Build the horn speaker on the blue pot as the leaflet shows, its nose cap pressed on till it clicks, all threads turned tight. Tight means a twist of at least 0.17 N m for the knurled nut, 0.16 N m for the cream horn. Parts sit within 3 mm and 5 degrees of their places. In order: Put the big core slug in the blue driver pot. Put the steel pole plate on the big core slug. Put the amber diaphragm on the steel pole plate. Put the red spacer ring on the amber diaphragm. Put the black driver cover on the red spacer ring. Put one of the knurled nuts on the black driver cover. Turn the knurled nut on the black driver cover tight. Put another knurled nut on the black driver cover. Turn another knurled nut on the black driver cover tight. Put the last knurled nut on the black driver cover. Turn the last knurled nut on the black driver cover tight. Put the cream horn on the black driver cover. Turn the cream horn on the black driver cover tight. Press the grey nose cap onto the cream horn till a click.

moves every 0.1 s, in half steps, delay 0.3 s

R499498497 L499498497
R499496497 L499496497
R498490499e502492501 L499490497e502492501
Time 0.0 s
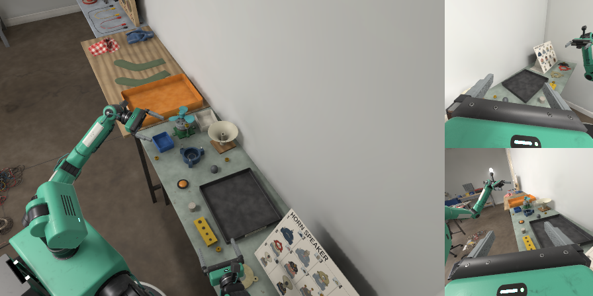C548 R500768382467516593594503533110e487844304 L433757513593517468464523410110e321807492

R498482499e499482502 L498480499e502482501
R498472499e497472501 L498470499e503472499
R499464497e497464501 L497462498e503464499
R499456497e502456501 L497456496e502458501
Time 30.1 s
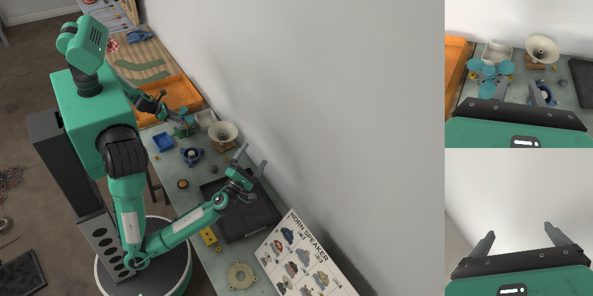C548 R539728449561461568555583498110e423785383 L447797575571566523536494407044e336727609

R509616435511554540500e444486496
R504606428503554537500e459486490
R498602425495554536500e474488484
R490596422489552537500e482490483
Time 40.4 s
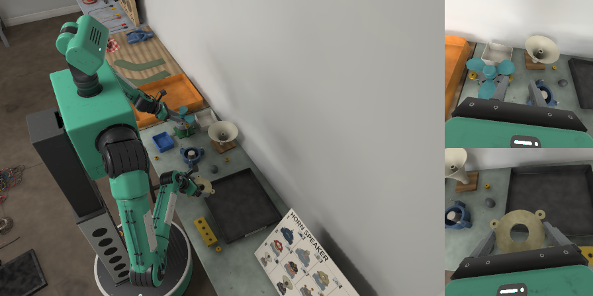C548 R479813477547578542567499425106e445776362 L447797575571566523536494407044e336727609

R472500573502462500500e546512547
R472502575502462500500e543512552
R470506577502460500500e556508560
R471508583502460500500e587498570
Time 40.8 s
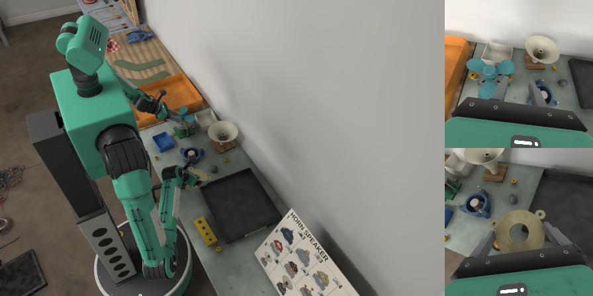C548 R474814491534578553585499447106e455778371 L447797575571566523536494407044e336727609

R472514587502460500500e614484584
R476518592500462500500e620472597
R475522596500464500500e604468609
R475520594500470500500e592464613
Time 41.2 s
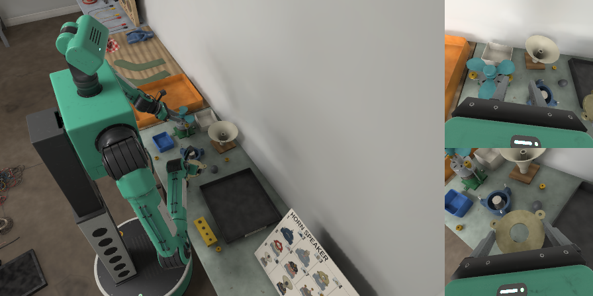C548 R468816508517577561596500473106e471778385 L447797575571566523536494407044e335727609

R480516574502482500500e566470594
R489508549
R495502522
hold
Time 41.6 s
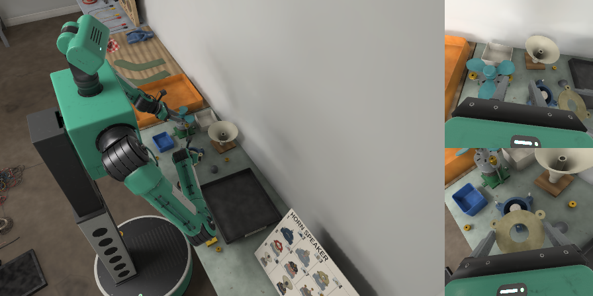C548 R463822528503578563600499496106e489772407 L447797575571566523536494407044e335727609

R500494498500500500500
hold
hold
R498496498
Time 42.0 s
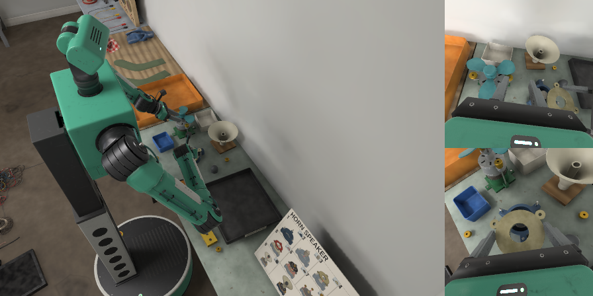C548 R462823532502577563600500497106e490771410 L447797575571566523536494407044e335727609

R499496496502500500500 L498498498
hold
hold
hold
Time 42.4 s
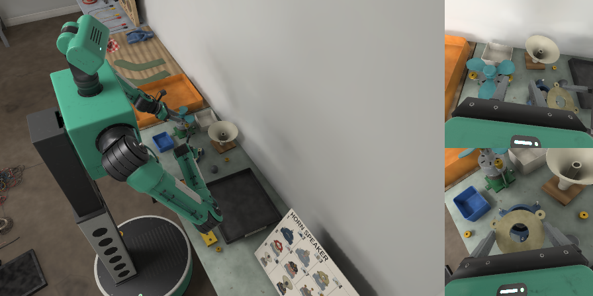C548 R462823532502578563600500497106e490771410 L447797575571566523536494407044e335727609

R501498520500502500500
R506500543500504500500
R508504558502506500500
R507508553
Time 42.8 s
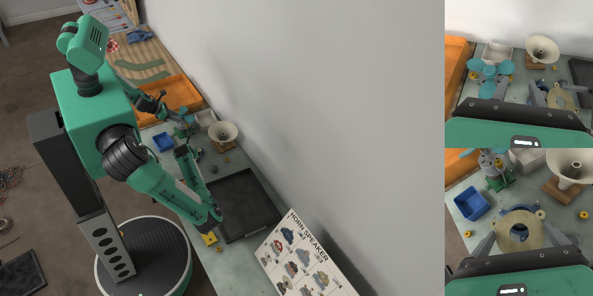C548 R463823532502577563600500497106e490772412 L447797575571566523536494407044e335727609

R502512533500504500500
R501512510
R499512496
R499508496
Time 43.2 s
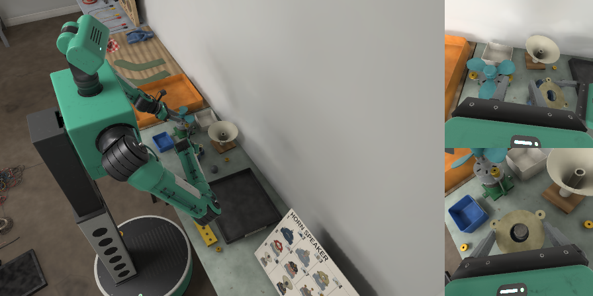C548 R464825544504577564600500494106e488773422 L447797575571566523536494407044e335727609

R499504496
hold
hold
hold
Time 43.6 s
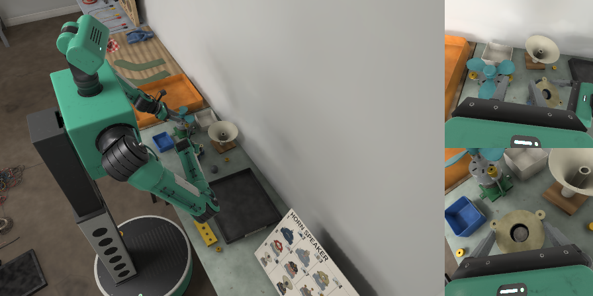C548 R464828545504577563600500493106e487773422 L447797575571566523536494407044e335727609

hold
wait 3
R498506498
R498518498498500498500
R498524498
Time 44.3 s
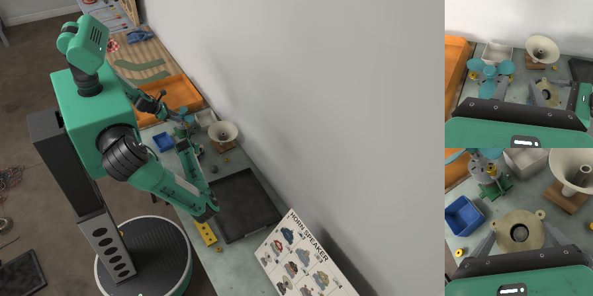C548 R464829545504578563600500493106e487773422 L447797575571566523536494407044e335727609

R498520498498500500500e489506507
R499510496498500500500
R498502498498500500510
hold
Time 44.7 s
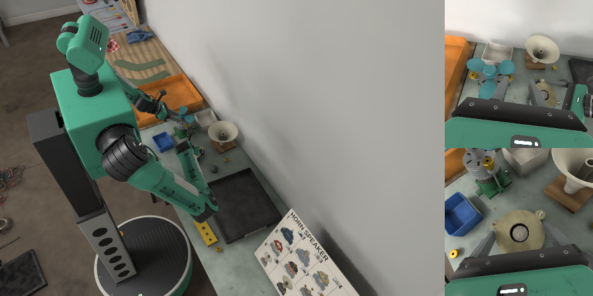C548 R464834545505578562600499493106e485774423 L447797575571566523536494407044e335727609

hold
hold
hold
hold
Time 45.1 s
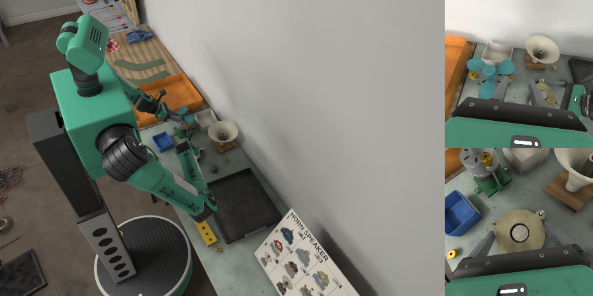C548 R464834545505579561600499493110e485774423 L447797575571566523536494407044e335727609

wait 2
R501494496
R501478492
R498460484502502500494
R493452459504506499500
R489456432504510499483
R485470413506516499500
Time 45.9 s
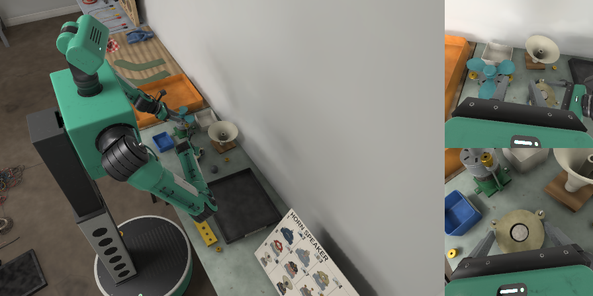C548 R464831544505579561600499493110e486774422 L447797575571566523536494407044e335727609

R483484403510522499487e457520397
R481498401510524499500e442522391
R481504399510526499497
R483508399510526497500
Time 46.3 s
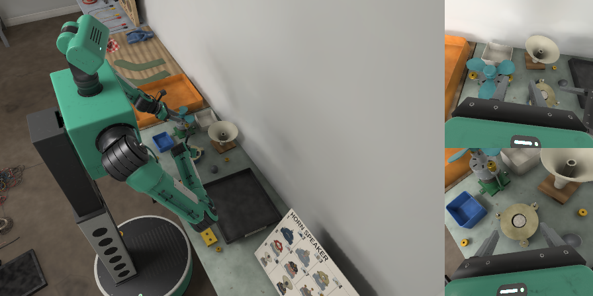C548 R462824530511577563599499484082e482776405 L447797575571566523536494407044e335727609

R483512401510524497500
R482518407508518497500
R483522417504512499500
R488520436502506498500
